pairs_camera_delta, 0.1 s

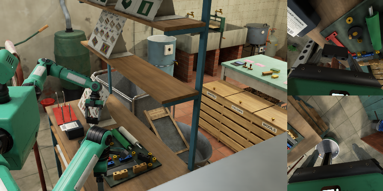R -160 337 1067, 0 90 44, 5 44 -90, 110. L -337 148 1800, -11 99 -3, 97 10 -20, 79. Base. Camera 1957, 0 -90 -44

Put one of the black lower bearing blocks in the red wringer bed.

R: position x=+0 y=+0 z=+0 rotation rx=+0.0 ry=+0.0 rz=-0.1 | L: position x=-36 y=-29 z=+26 rotation rx=-0.1 ry=-4.7 rz=-2.3 grip=-10
